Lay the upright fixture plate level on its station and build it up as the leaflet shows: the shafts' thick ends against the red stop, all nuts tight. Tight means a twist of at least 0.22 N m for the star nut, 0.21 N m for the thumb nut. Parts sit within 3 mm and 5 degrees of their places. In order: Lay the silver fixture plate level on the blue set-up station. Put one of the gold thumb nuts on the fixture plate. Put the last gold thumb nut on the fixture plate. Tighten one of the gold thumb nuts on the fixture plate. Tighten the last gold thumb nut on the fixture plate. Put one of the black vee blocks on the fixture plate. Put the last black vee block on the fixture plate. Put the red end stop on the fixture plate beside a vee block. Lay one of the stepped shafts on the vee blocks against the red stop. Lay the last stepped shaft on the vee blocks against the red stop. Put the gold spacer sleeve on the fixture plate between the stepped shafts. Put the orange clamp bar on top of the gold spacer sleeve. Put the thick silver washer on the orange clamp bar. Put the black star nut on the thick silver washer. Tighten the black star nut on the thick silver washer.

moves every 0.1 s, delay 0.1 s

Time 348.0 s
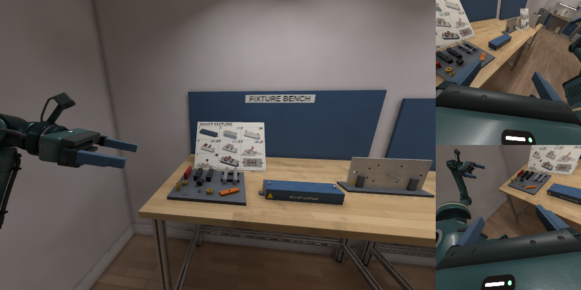C516 R561512276436543564573507568110e632553226 L450532332591531529532496405110e389582287 E524515

hold
E492511
E472536
E446568
E426593
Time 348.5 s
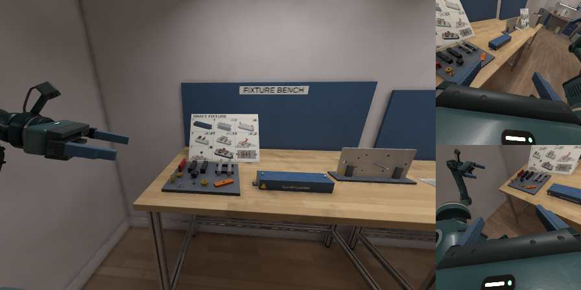C521 R558510279433543560569507572110e632551234 L444530329589531535538496407110e386580280 E520520

E421600
E433585
E458553
hold
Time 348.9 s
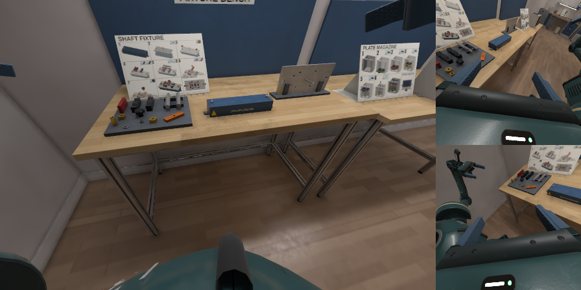C543 R539500296418543537544507590110e623541274 L415520309574531559563496423110e374571245 E503543

hold
hold
hold
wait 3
B504497502
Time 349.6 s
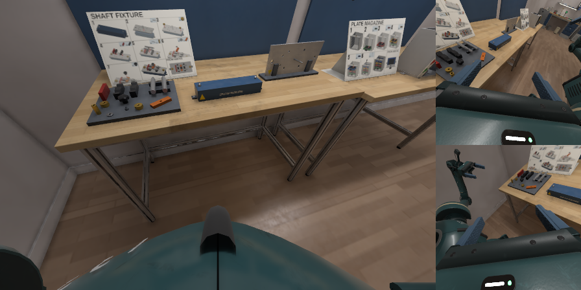C546 R536499298416543534540507591110e621540280 L412519306572531563567496426110e374569240 E500546

B511492506
B518487511
B525482514
B532478517
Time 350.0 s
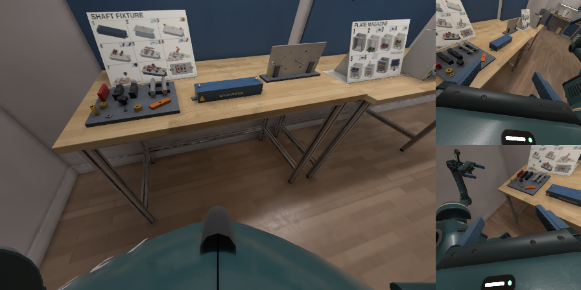C546 R536499298416543534540507591110e621540280 L412519306572531563567496426110e374569240 E500546

B537474521
B542471524
B546468526
B549467527
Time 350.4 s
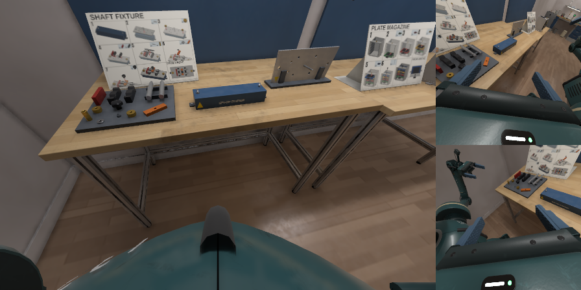C546 R536499298416543534540507591110e622540283 L412519306572531563567496426110e375569241 E500546

B550466528
B551465529
B551464529
B550465528
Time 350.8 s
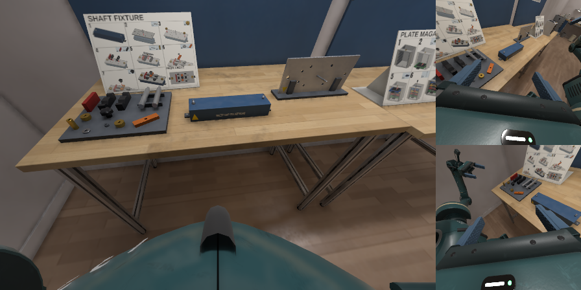C546 R536499298416543534540507591110e621540280 L412519306572531563567496426110e374569240 E500546

B547467526
B544470525
B539473522
B534476519
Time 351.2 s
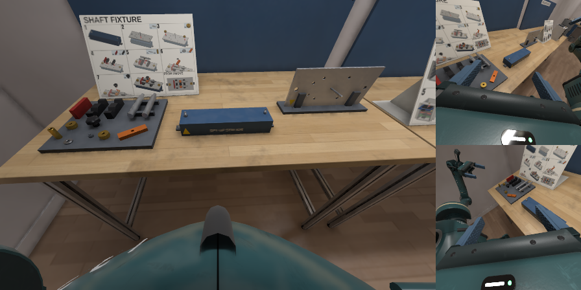C546 R536499298416543534540507591110e620540280 L412518306572531563567496426110e373569240 E500546

B528480516
B522485513
B515489509
B508494505
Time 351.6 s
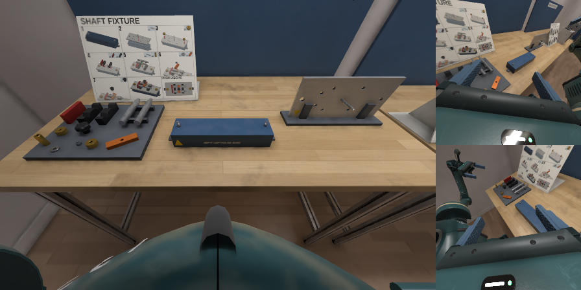C546 R536499298416543534540507591110e621540281 L412518306572531563567496426110e374569240 E500546

hold
hold
hold
hold
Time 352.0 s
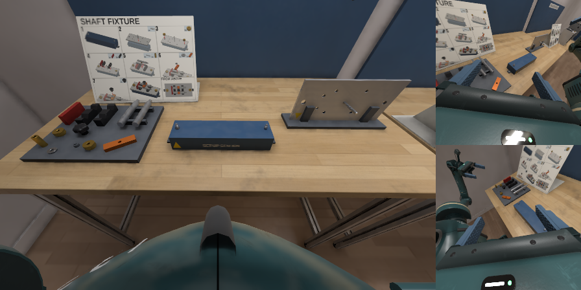C546 R536499298416543534540507591110e621540280 L412519306572531563567496426110e374569240 E500546

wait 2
R500499500 L500499500
R500494500e500494500 L500494500e500494500
R500488500e500488500 L500488500e500488500
R500483500e500483500 L500483500e500483500
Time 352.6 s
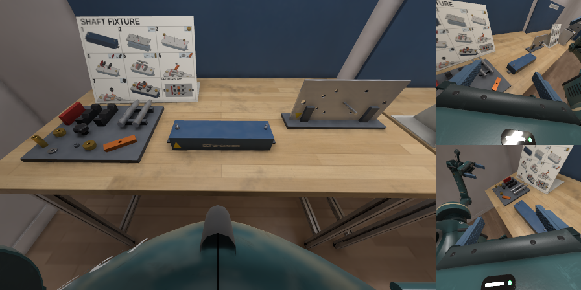C546 R536499298416543534540507591110e620540280 L412518306572531563567496426110e373569240 E500546

R500478500e499479501 L500478500e499478500
R500475500e499476502 L500475500e498475500
R500477500e499478501 L500477500e499477500
R500478500e500479501 L500479500e500479500
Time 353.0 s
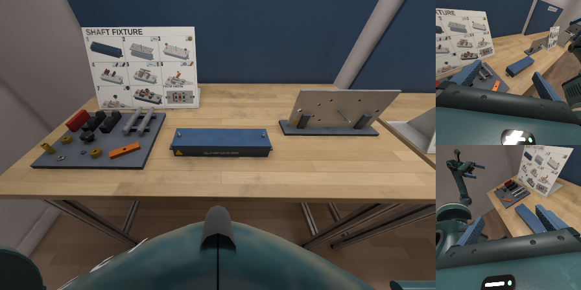C546 R536497298416543534540507591110e620539281 L412517306572531563567496426110e373568240 E500546

R500479500e500479500 L500479500e500479500
R500481500e501481499 L500481500e501481500
R500479500e500479500 L500479500e500479500
R500479500e500479500 L500480500e500480500
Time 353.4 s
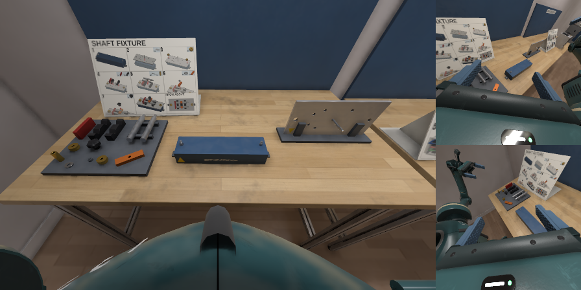C546 R536497298416543534540507591110e620539281 L412517306572531563567496426110e373568240 E500546

R500480500e500480500 L500480500e500480500
R500481500e500480500 L500480500e500480500
R500480500e500480500 L500480500e500480500
R500481500e500481500 L500481500e501481500
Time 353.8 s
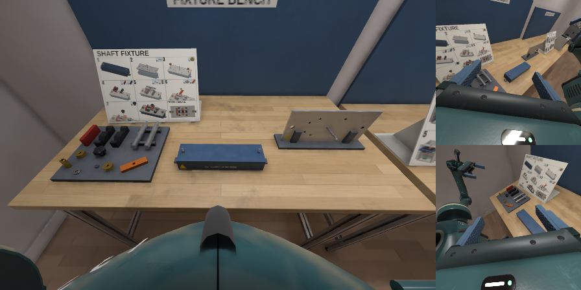C546 R536497298416543534540507591110e620538281 L412517306572531563567496426110e373566240 E500546

R500480500e500480499 L500480500e501480500
R500478500e500477500 L500478500e500478500
R500478500e500478500 L500478500e500478500
R500482500e501481498 L500482500e501482500
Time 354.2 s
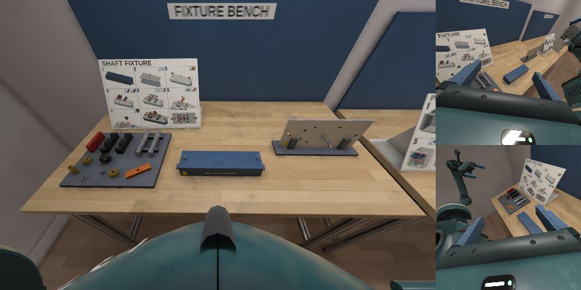C546 R536497298416543534540507591110e620539281 L412517306572531563567496426110e373568240 E500546

R500488500e502487497 L500489500e503489500
L500495500
hold
hold
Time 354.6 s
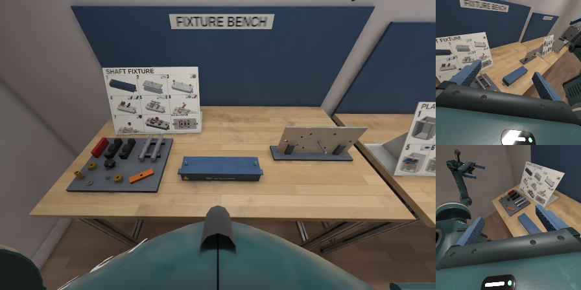C546 R536499298416543534540507591110e621540280 L412519306572531563567496426110e374570240 E500546

hold
hold
R501506507504500500460 L501504508498498501460
R502513515508500501460 L503510518495496502460
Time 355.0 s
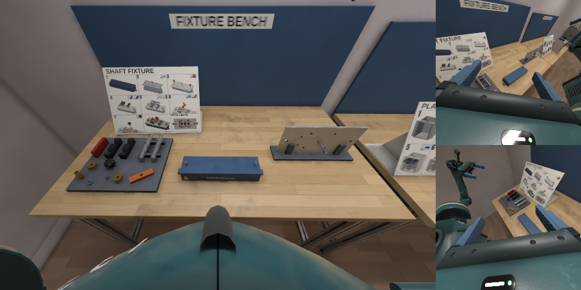C546 R536499298416543534540506591109e621540280 L412519306571531563567496426110e374569240 E500546

R505522524512500501460 L505517529491494502460
R508528531515501501460 L506522536489492503460
R511533534517503500460 L505527542487490504460
R514534534518505499460 L503531544485488505463
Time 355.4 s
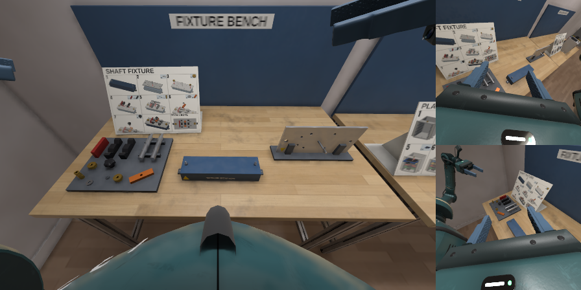C546 R539509310416534542541489590073e623552275 L414527319564543564574489434077e371564239 E500546

R517536532518507497467 L500536543482486506500
R520537530518509496500e499540470 L496538540481485506500
R522538527517511495500e495541469 L491540535480484506500
R524539524516512493500e492541466 L487542531480483507500
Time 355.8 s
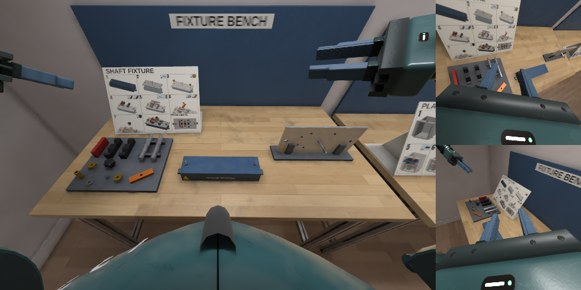C546 R546525323423524560550463579037e624569262 L413543337547565560587480454044e367538237 E500546

R526540522516513491500 L484543526479483507500
R528541519515513490500 L481543520479483507500
R529541515514514489500 L477542513480484507500
R531541512513514487500 L474541506480484507500
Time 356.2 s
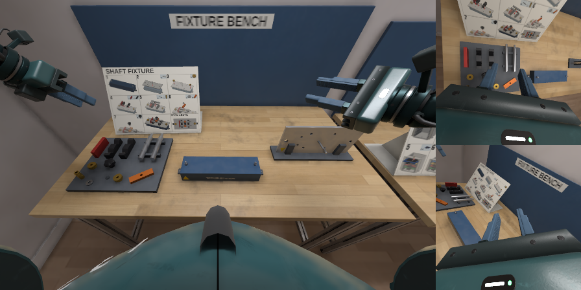C546 R556540332437517576556442560036e619586247 L407559346528584547596480480044e375509247 E500546

R532540509512514486500 L470540498479484507500
R534540506512514485500 L466540492479484507500
R535539502511515483500 L463538485480485506500e509504524
R535538499510515481500 L464536481482486506500e505508519
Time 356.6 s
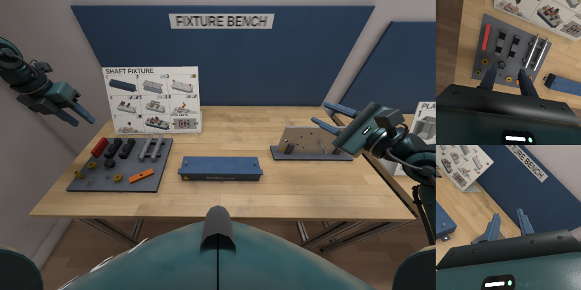C546 R573560336460511591550420531036e610597229 L392579345508598519599489512044e382502261 E500546

R536537496509514480500 L470535482486489505500
R538536493509514479500 L478534486491493504500
R538534489508514478500 L486531489495496502500
R536533487506513477500 L492526493497498501500
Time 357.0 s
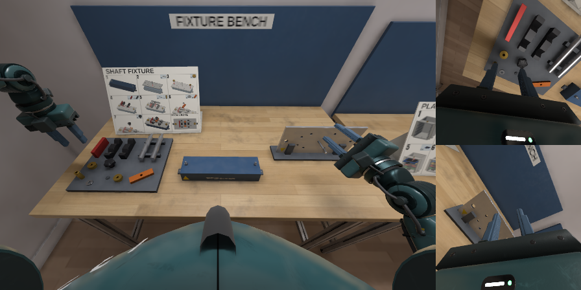C546 R589576334484506599527404510036e602600211 L380595337500600501596499527044e384507268 E500546

R530534490505511480500 L496519496
R523535495504509485500 L499513498
R514533501502505491500 L500507499
R507528504501502496500 L500503500
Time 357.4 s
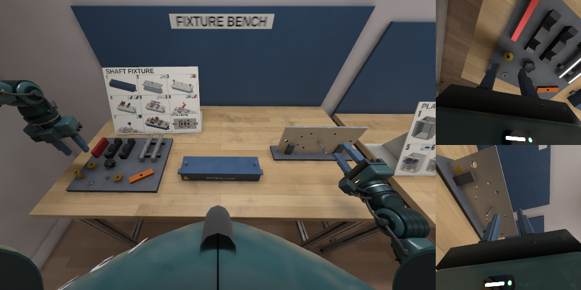C546 R601591331500501600502400501036e597599201 L378602336500600499596500528044e383510270 E500546

R502520505 L500501500
R500513504
R500508502
R500504501
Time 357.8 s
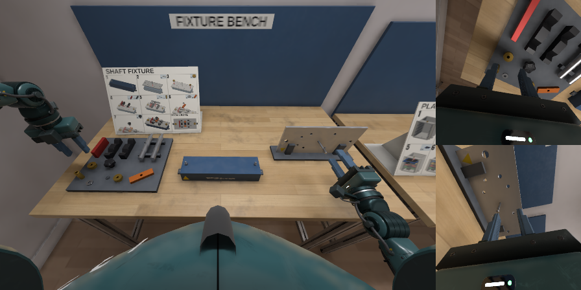C546 R602599332501500600500400500036e597599202 L378603336500600500596500528044e383511270 E500546

hold
hold
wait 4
L498499499
L495497498501499500500
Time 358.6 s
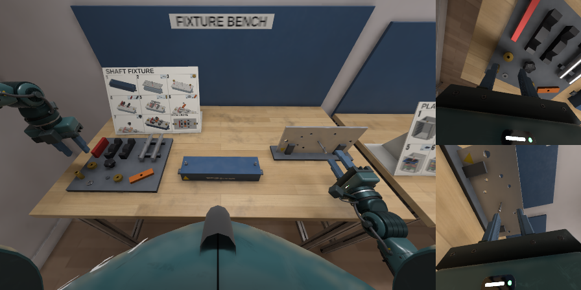C546 R602599333501500600500400500036e597599202 L378603336500600500596500528044e383511270 E500546

L491495497501498501500
L487493495501497501500
L484491493501497502500
L482489492501496502500
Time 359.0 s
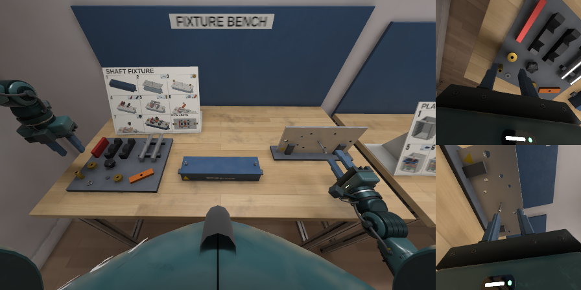C546 R602599333501500600500400500036e597599202 L376601335499600501595500530044e382510268 E500546

L480488490501495502500
L477488488501495502500
L476488485501495501500
L475489483501494501500
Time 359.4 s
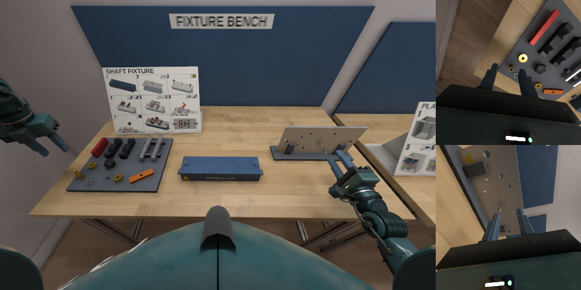C546 R602599333501500600500400500036e597599202 L366596330496600503593503537044e379509261 E500546

L475489482501493501500
L476491480501493500500
L477494478501493500500
L479496477500493499500
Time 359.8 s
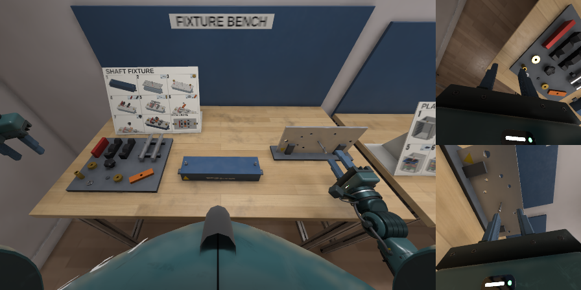C546 R602599333501500600500400500036e597599202 L356591322495600504589502546044e376509252 E500546

L482499477500493498500e492509478
L485503478500494498500e491514478
R500500500 L488506479500494497500e492515479
L491508481500495496500e493516481
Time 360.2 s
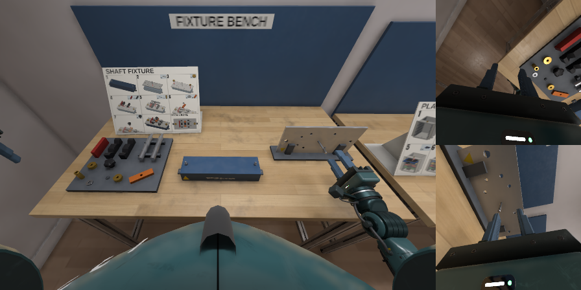C546 R602599333501500600500400500036e597599202 L348590313497600505584500553044e372513242 E500546

L496511483500496496500e493519484
L500514486499497496500e494521487
L504516491499498495500e494524491
L507516495499499494500e495524494
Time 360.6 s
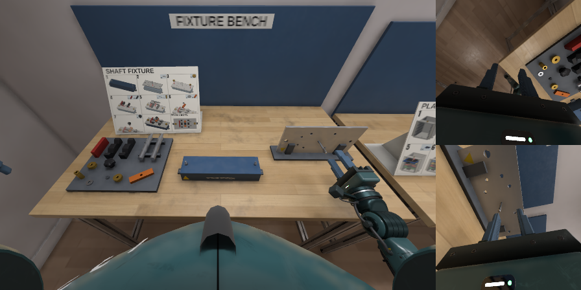C546 R602599333501500600500400500036e597599202 L346595305504600505580494559044e369521234 E500546

L511516499499500495500e496523497
L514515503499501496500e497523500
L517513507499503495500e498522503
L518512510499504496500e498521507
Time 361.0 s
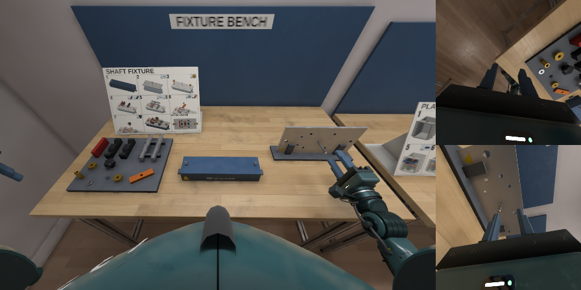C546 R602599333501500600500400500036e597599202 L350602304511599503579490560044e367531233 E500546

L519509513499505497500e499519510
L520506516500505498500e500517513
L520503518500506498500e500516515
L520501519500506499500e501514516
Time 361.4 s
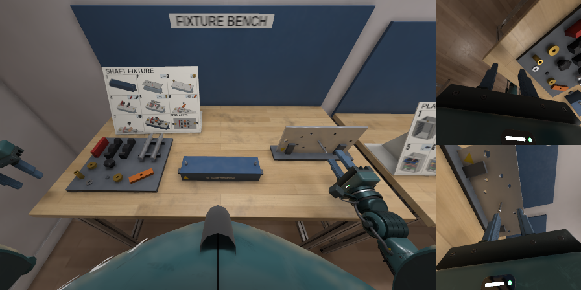C546 R602599333501500600500400500036e597599202 L359606310516599501583486554044e367539237 E500546

Re500499500 L519498520500506501500e502508518
L518495520500507502500e502504518
L517491521500507502500e502501519
L516490520500507503500e503500519
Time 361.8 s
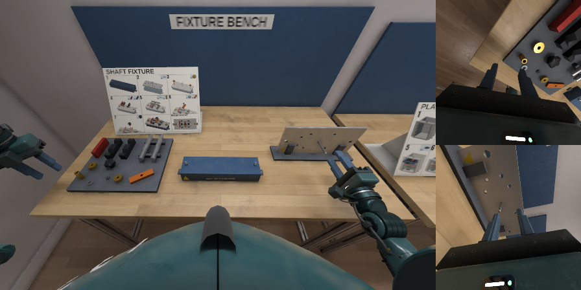C546 R602600333501500600500400500036e597599202 L366606317516599500587486547044e368544244 E500546

L513488518500506503500e504500517
L512487517501505503500e503497516
L510487516501505504500e504497515
L509487514501505504500e503496514
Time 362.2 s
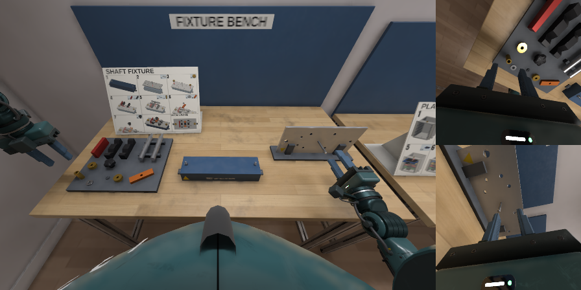C546 R602599333501500600500400500036e597599202 L373600327511599498592490537044e370543252 E500546

L508488512501504504500e503495513
L506488511501503504500e502493510
L505489509501503504500
L504490507500502503500
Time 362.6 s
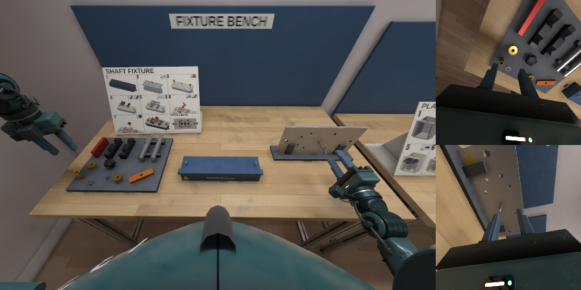C546 R602599333501500600500400500036e597599202 L377595333505600499595496531044e371541257 E500546

L503492506500502502500
L502494505501501502500
L501496503
L501498501500501501500
